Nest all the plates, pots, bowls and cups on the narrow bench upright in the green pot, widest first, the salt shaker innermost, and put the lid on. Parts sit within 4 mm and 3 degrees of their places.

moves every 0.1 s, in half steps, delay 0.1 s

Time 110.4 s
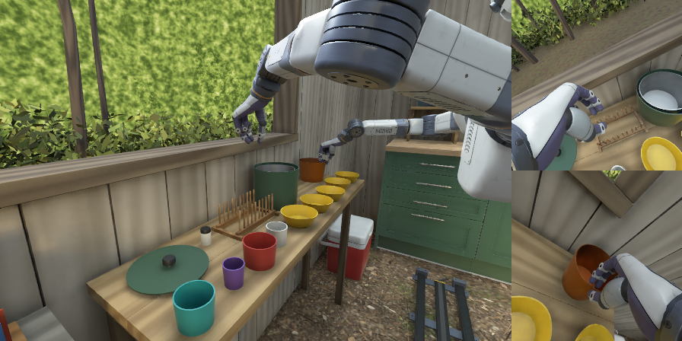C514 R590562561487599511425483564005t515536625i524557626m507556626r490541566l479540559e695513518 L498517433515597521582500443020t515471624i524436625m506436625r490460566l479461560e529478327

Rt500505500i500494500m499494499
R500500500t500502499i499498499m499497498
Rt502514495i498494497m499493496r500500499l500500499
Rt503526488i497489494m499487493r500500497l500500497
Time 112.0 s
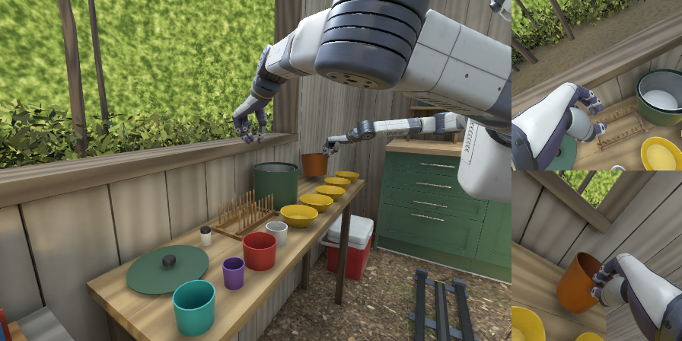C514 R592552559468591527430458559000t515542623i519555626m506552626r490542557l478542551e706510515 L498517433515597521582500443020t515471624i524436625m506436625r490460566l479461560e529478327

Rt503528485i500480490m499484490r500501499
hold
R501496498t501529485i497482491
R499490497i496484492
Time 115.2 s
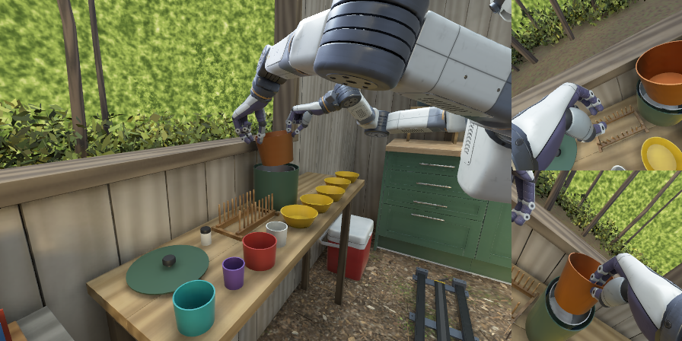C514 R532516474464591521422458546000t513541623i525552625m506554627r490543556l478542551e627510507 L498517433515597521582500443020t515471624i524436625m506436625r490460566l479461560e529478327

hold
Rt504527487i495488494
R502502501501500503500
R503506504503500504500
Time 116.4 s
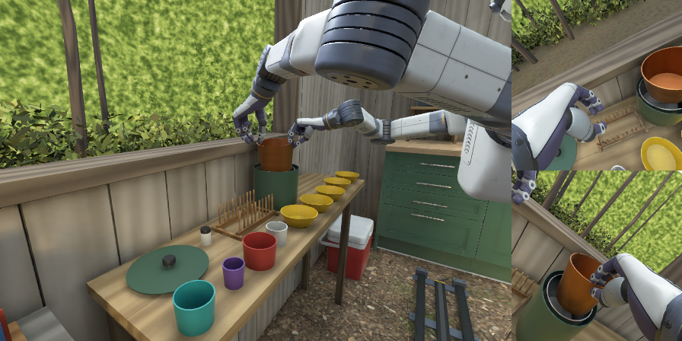C514 R534532478454585527427447543000t513541623i525553625m507554626r490543556l478542551e636521510 L498517433515597521582500443020t515471624i524436625m506436625r490460566l479461560e529478327

R499558502499500497500
R497554501497500494500
R497548501497500494500
R497538501497500494500
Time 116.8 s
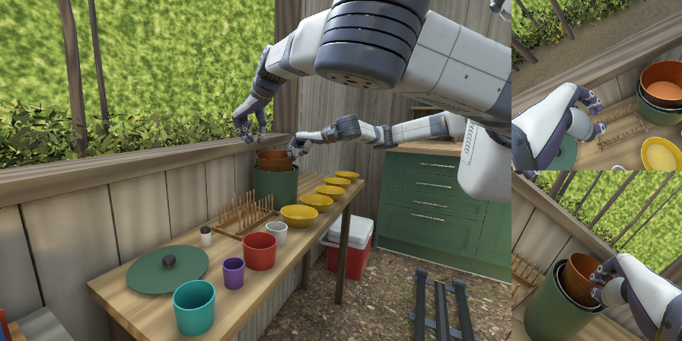C514 R534543478457587525425450544000t514540623i526552625m507554626r490543556l478542551e637526509 L498517433515597521582500443020t515471624i524436625m506436625r490460566l479461560e529478327

R499530502497500494500t503515494i497493497m499489493
R499522502t499500500i500500501m500499500
R499514502499500497500t500498500i500502500m500502500
R498504499t500496500i501505500m500504500
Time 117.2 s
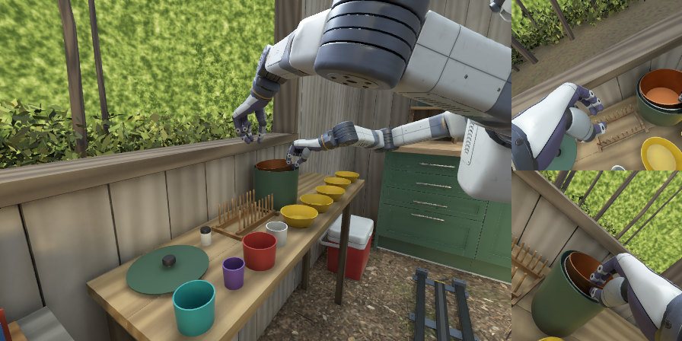C514 R534548478460589523423454544001t514538624i526554626m507555627r490543556l478542551e637528508 L498517433515597521582500443020t515471624i524436625m506436625r490460566l479461560e529478327

R497496501498500499500t500494500i501506499m500507499r500499502l500499501
R496492503498500499500t501493500i499506499m499505499r500497503l500499504
R496484503495500493500t501494501i498503500r500498506l500499503e491476504
R495470502492500485500t501497501m499500500r500499504l501499505e482464504
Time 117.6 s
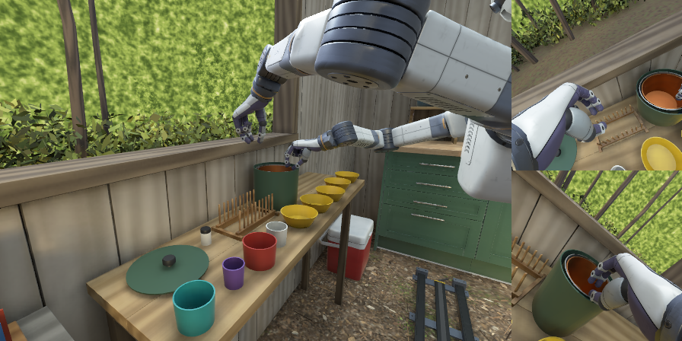C514 R533547479461589522423455545013t514533624i526560625m507561626r490541558l478540554e636526509 L498517433515597521582500443020t515471624i524436625m506436625r490460566l479461560e529478327

R495464502491500484500t501501501l500500503
R497472501491500486500i499499500m500499500r500500502l500500503
R499484502494500490500t500502500r500500502l500500502
Rr500500502
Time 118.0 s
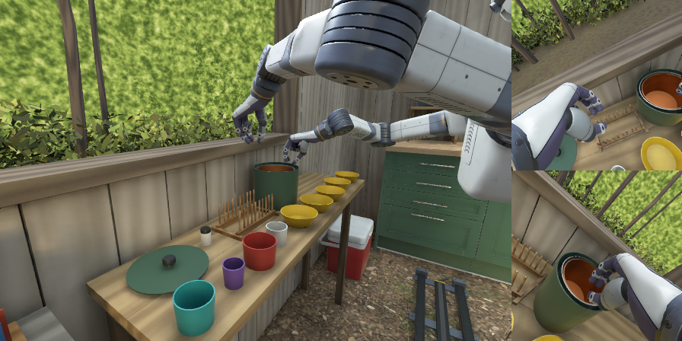C514 R533542479471594517419466547013t515532625i524560625m506560626r490540562l478540558e633521509 L498517433515597521582500443020t515471624i524436625m506436625r490460566l479461560e529478327

R500498500r500500502
Rr500500502
Rr500500502l501499501
R501498498t500496500i500504500m500504500
R508496493
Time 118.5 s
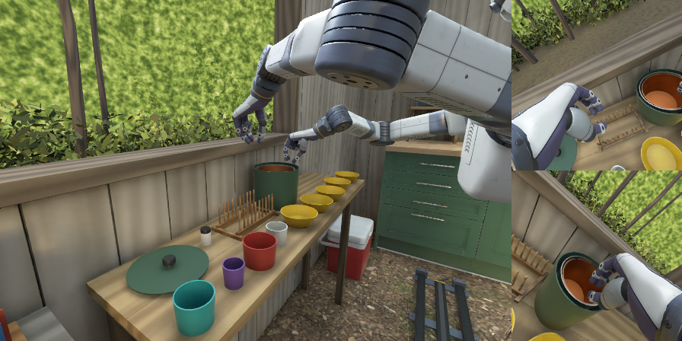C514 R533541479472594516418467547016t515531625i524562625m506562626r490540566l479539560e633520509 L498517433515597521582500443020t515471624i524436625m506436625r490460566l479461560e529478327

R521492486499500497500
R541496474497500494500
R558504463495500493500
R570530458494500490500e521514507
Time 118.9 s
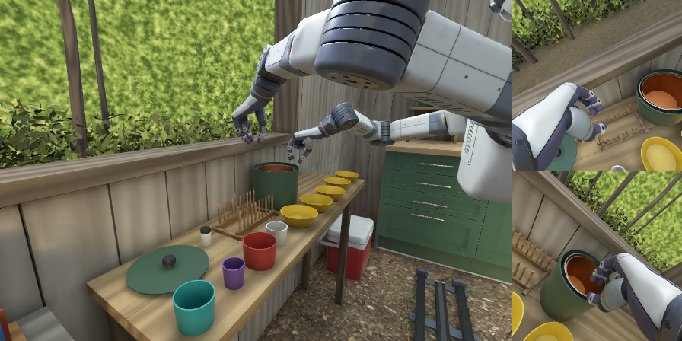C514 R543541473475596514417471548020t515529625i524564625m506564626r490540566l479539560e634521509 L498517433515597521582500443020t515471624i524436625m506436625r490460566l479461560e529478327

R571554460494500490500e527524505
R571570460494500490500e529532504
R570576462494500490500
R570576462495500488500
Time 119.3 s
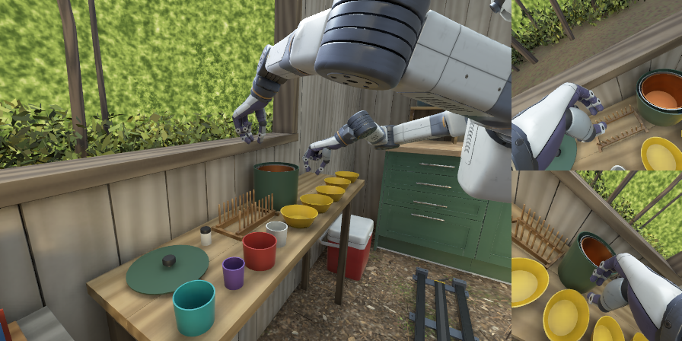C514 R556553466481598511416478549020t515529625i524564625m506564626r490540566l479539560e640527510 L498517433515597521582500443020t515471624i524436625m506436625r490460566l479461560e529478327

R566572465494500490500
R554564474496500491500
R541554486495500493500
R523532494
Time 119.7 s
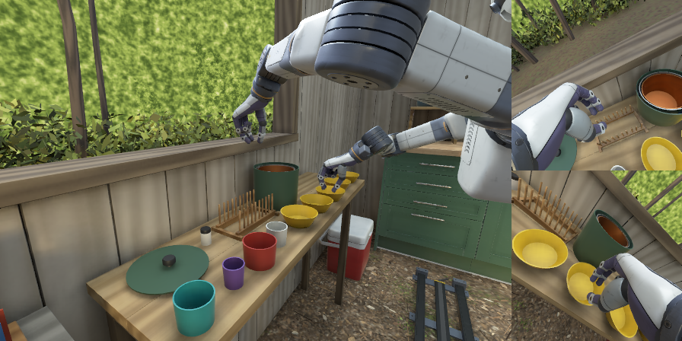C514 R568567460487599507414486550020t515529625i524564625m506564626r490540566l479539560e647535510 L498517433515597521582500443020t515471624i524436625m506436625r490460566l479461560e529478327

hold
hold
hold
R500504500
R500512500
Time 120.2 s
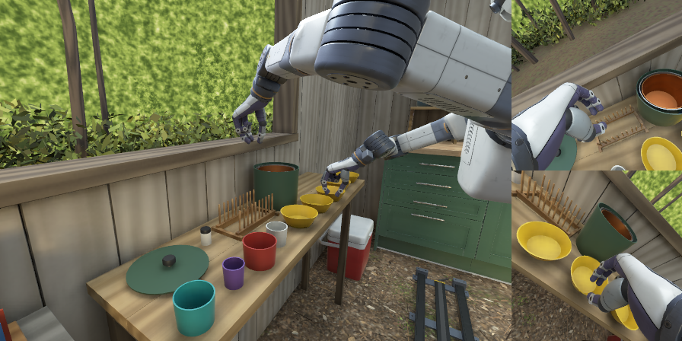C514 R569568460488599507414486550020t515529625i524564625m506564626r490540566l479539560e648535510 L498517433515597521582500443020t515471624i524436625m506436625r490460566l479461560e529478327

R500524500e504502500
R500534500
R499540502
R500540500t500507500i500495500m500494500
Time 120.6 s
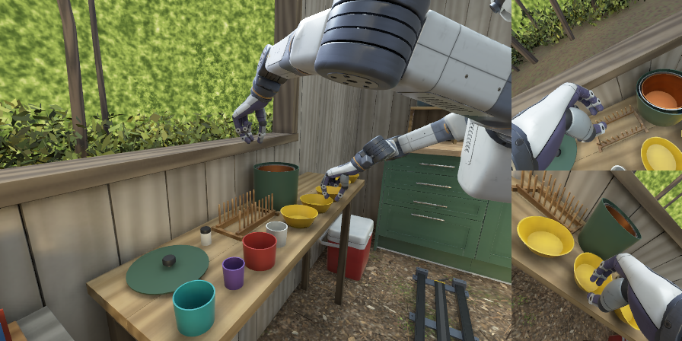C514 R568575460488599507414486550019t515529625i524564625m506564626r490540566l479539560e649537509 L498517433515597521582500443020t515471624i524436625m506436625r490460566l479461560e529478327

R500528500
R500516500t500507500i500495500m500494500
Rt500506500i500495500m500494500
R500502500t500505500i500495500m500494500
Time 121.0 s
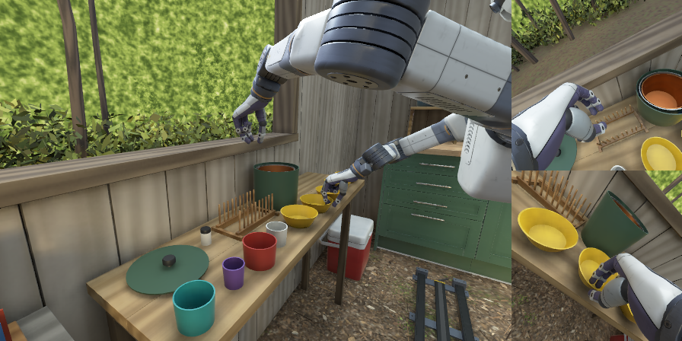C514 R568578460488599507414486550005t515537625i524558626m506557626r490540566l479539560e650539509 L498517433515597521582500443020t515471624i524436625m506436625r490460566l479461560e529478327

Rt500506500i500495500m500494500
Rt500501499i500494500m500499499
Rt501510496i499497498m500495497r500500499l500500499
R500496500t502518493i498494496m499492495r500500497l500500497
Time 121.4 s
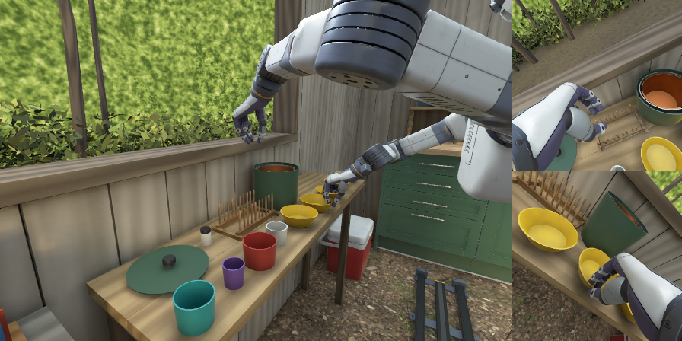C514 R568578460487599507414486550001t515538625i524553626m506554626r490540566l479539559e650539509 L498517433515597521582500443020t515471624i524436625m506436625r490460566l479461560e529478327

R500484500t502521492i498494496m499491495
R501460498t502516495i499494498m499493497r500500497l501500497
R502430496r500500497l501501497e479468509
R504406493e471456512
